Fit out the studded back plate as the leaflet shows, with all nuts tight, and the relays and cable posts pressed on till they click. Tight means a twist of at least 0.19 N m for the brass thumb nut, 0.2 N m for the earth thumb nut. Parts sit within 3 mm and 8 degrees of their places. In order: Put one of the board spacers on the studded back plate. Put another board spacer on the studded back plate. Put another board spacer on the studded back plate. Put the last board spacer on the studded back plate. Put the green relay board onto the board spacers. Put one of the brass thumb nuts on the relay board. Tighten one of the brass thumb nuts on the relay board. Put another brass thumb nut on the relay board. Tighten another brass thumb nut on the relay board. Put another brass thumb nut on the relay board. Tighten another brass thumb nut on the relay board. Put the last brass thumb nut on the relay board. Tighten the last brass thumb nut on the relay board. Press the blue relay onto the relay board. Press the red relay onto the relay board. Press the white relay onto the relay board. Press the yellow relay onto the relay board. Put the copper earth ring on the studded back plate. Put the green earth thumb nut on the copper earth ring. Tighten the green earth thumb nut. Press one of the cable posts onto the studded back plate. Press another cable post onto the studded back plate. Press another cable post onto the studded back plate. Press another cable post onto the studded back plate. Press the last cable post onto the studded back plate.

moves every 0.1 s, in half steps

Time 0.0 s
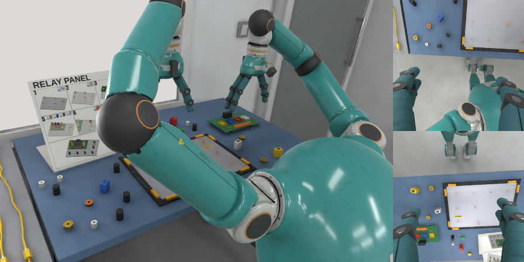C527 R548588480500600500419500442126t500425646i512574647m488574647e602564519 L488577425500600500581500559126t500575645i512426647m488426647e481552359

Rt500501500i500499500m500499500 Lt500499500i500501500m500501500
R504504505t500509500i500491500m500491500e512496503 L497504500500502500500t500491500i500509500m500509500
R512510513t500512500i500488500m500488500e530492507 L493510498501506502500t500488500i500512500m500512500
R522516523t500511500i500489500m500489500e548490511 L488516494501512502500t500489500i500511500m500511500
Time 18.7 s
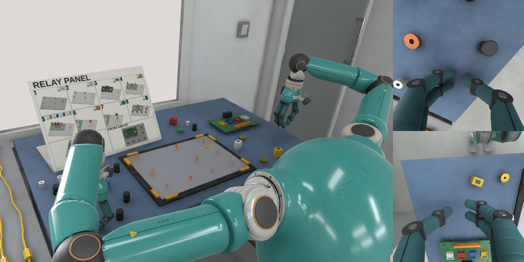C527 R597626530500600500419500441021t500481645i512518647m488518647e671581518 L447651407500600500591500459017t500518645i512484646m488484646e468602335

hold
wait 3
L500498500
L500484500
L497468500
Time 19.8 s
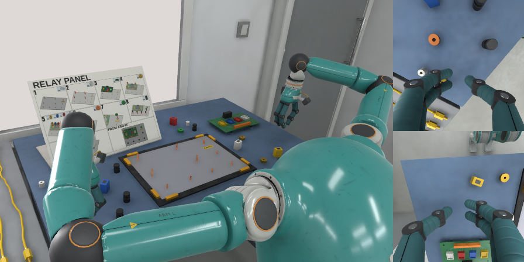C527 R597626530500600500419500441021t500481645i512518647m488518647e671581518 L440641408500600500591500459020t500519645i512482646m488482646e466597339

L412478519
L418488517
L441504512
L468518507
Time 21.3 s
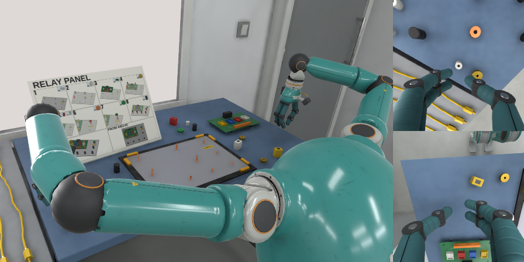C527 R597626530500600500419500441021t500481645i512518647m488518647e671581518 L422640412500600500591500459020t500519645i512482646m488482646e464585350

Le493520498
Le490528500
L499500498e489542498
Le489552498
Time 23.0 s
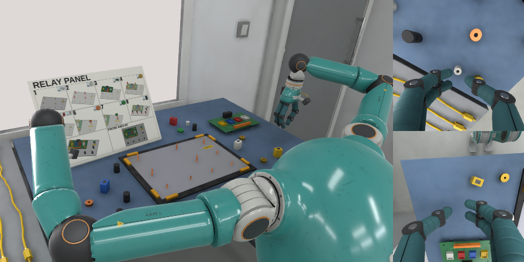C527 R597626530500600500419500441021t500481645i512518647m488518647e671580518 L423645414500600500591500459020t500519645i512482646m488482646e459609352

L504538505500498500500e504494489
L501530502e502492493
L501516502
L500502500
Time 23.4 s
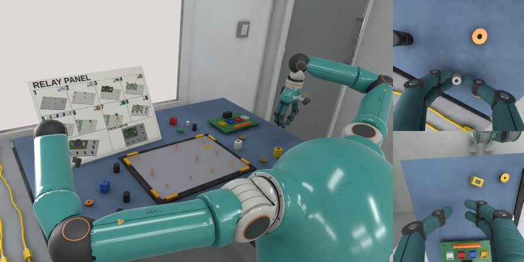C527 R597626530500600500419500441021t500481645i512518647m488518647e671580518 L424651414500600500591500459020t500519645i512482646m488482646e460608351

hold
Lt500497500i500503500m500504500
Li500504500m500505500
Lt500496500e502488496
Lt500496500i500504500m500505500
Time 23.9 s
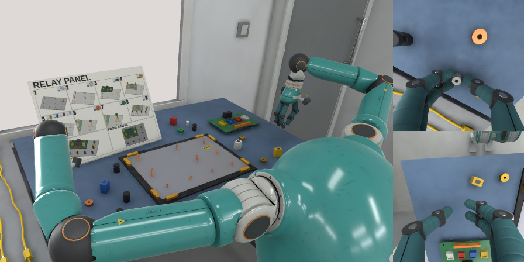C527 R597626530500600500419500441021t500481645i512518647m488518647e671580518 L423651414500600500591500459014t500516645i512485646m488486646e460607351

Li500504500m500505500
Lt500496500i500504500m500505500
Lt500496500i500504500m500505500
Lt500501500i500505500m500502500
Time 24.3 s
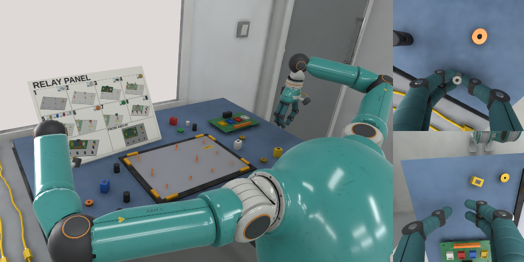C527 R597626530500600500419500441021t500481645i512518647m488518647e671580518 L424651414500600500591500459007t500513645i512488647m488490647e460607350

Lt500499499i500501499m500502499
Lt500494497i500504498m500505497
Lt500488495i500506497m500508496
Lt500488495i500507497
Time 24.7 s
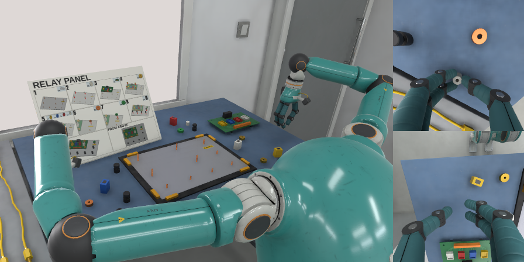C527 R597626530500600500419500441021t500481645i512518647m488518647e671580518 L424651414500600500591500459005t500512644i512489646m488491646e460607350

hold
Li500508497m500508497e500494500
Lt500491496e500488497
L500500500
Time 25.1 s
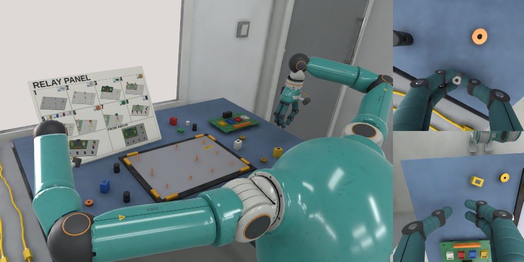C527 R597626530500600500419500441021t500481645i512518647m488518647e671580518 L424651414500600500591500459004t500512644i512490646m488491646e460605350

hold
hold
L501484502
L505466504500502500500e503462500
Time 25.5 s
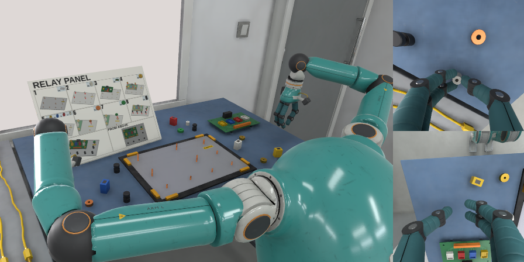C527 R597626530500600500419500441021t500481645i512518647m488518647e671580518 L424650414500600500591500459004t500512644i512490646m488492646e460605350

L519452516500504500500e504444505
L536448531500508500500
L553458550500514500500
L567474562500518500500e483514538
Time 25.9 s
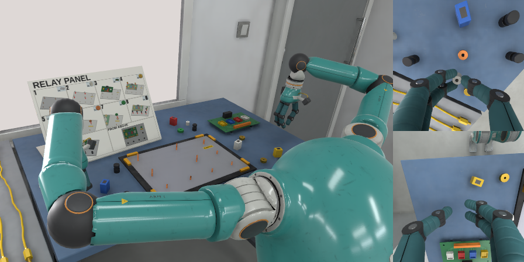C527 R597626530500600500419500441021t500481645i512518647m488518647e671580518 L433639423500600500588500452004t500512644i512490646m488492646e459597354

L572486569500520500500e483514543
Re500500500 L573490567500520500500e485504549
Re500500500 L573492567502520499500e484502555
Re500500500 L573492567502518499500e485502559
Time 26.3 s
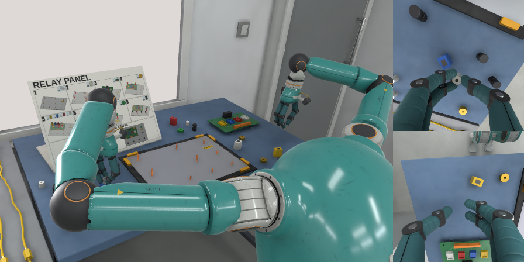C527 R597626530500600500419500441021t500481645i512518647m488518647e671580518 L449637438499600500579500439004t500512644i512490646m488492646e456599364

L573492567502518499500e487496565
L575492569499520498500e487496572
L573492570500520500500e492492576
L572494569502520499500e497490575
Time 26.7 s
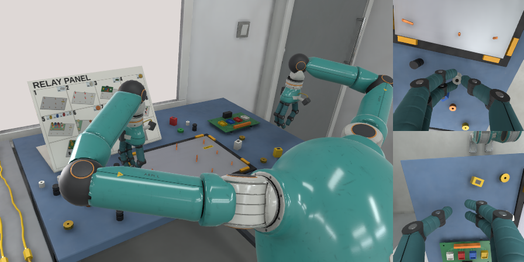C527 R597626530500600500419500441021t500481645i512518647m488519647e671580518 L466635453499600500570500428004t500512644i512490646m488492646e453598381

L568496564502520499500e501484572
L561504554500518500500e503492568
L541512537502514499500e503502540
L519522518502512499500e502508519
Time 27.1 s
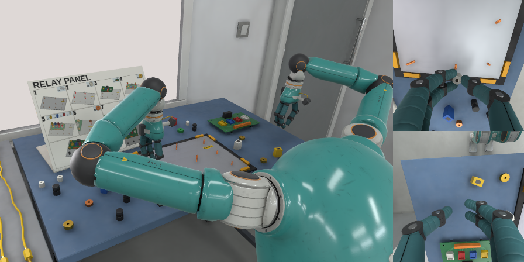C527 R597626530500600500419500441021t500481645i512518647m488519647e671580518 L477637463500600500560500420004t500512644i512490646m488492646e454597394

L505516506
hold
hold
hold
hold
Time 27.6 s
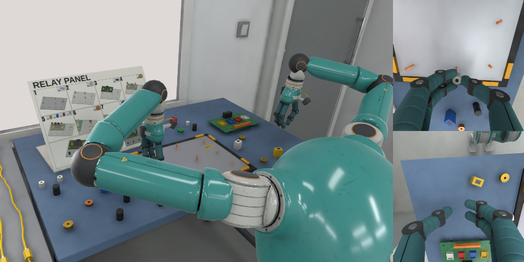C527 R597626530500600500419500441021t500481645i512518647m488519647e671580518 L477639463500600500558500419004t500512644i512490646m488492646e454597395

L501502504
L500504507
L499508506
L498510504
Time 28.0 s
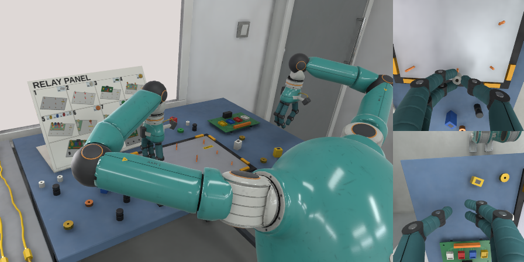C527 R597626530500600500419500441021t500481645i512518647m488519647e671580518 L477640465500600500559500419004t500512644i512490646m488492646e454598395

L500512503
L500512500
L502510499
L500510500
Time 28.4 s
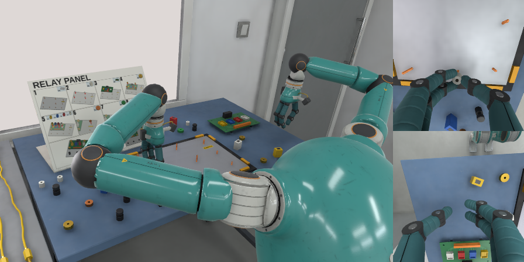C527 R597626530500600500419500441021t500481645i512518647m488519647e671580518 L477642465500600500559500419004t500512644i512490646m488492646e454599395

L500512500
L500512500
L500510500
L500510500
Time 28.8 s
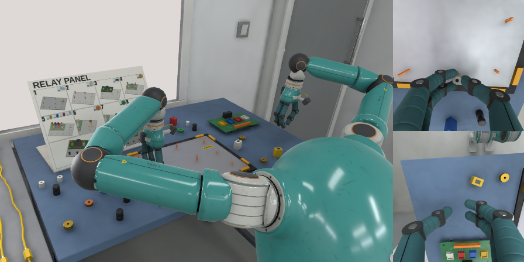C527 R597626530500600500419500441021t500481645i512518647m488519647e671580518 L477645465500600500559500419004t500512644i512490646m488492646e454600395

L500512500
L500512500
L500512500
L501512502
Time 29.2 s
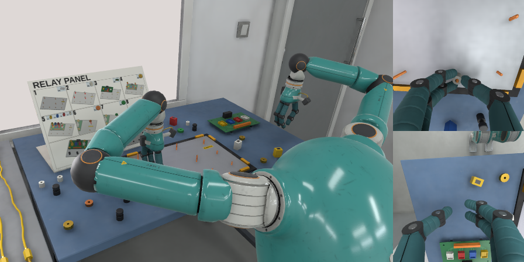C527 R597626530500600500419500441021t500481645i512519647m488519647e671580518 L477648465500600500559500419004t500512644i512490646m488492646e454601395

L501510502
L500508500
L500506500
hold
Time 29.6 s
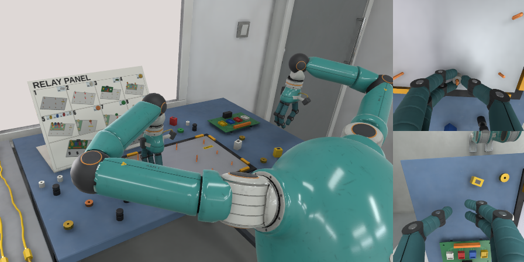C527 R597626530500600500419500441021t500481645i512518647m488519647e671580518 L477649465500600500559500419004t500512644i512490646m488492646e454602395

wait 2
Lt500496498i500504498m500504498
Lt500501500i500501500m500501500
Lt500501500i500498500m500498500
Lt500502500i500497500m500497500
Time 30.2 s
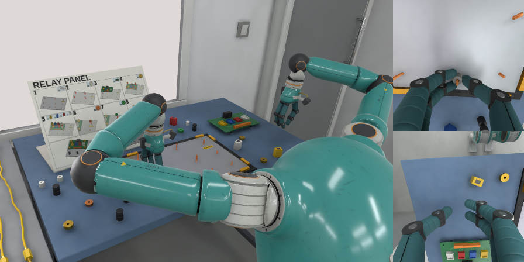C527 R597626530500600500419500441021t500481645i512519647m488519647e671580518 L477649465500600500559500419007t500514645i512489646m488491646e454602395

Lt500503500i500496500m500496500
hold
hold
Li500498500m500496500
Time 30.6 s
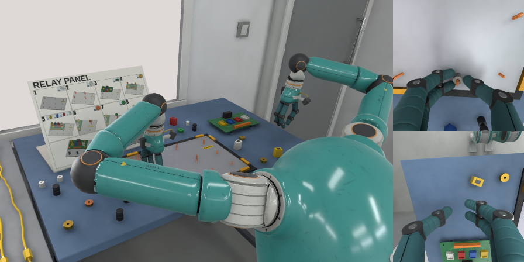C527 R597626530500600500419500441021t500481645i512519647m488519647e671580518 L477649465500600500558500419013t500516645i512485646m488487646e454602395

Li500498500m500496500
Lt500501500
L500492500
L500476500t500501501i500499500
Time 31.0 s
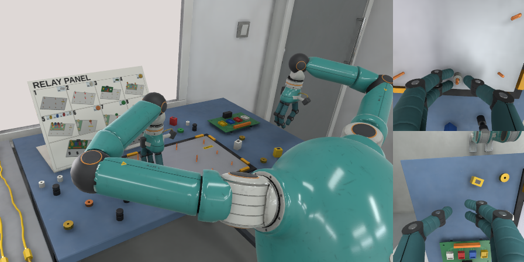C527 R597626530500600500419500441021t500481645i512519647m488519647e671580518 L477648465500600500558500419017t500517645i512484646m488483646e454602395

L496462498t500502501i500498500m500498500
L487458492
L468468477t500502500
L443480461
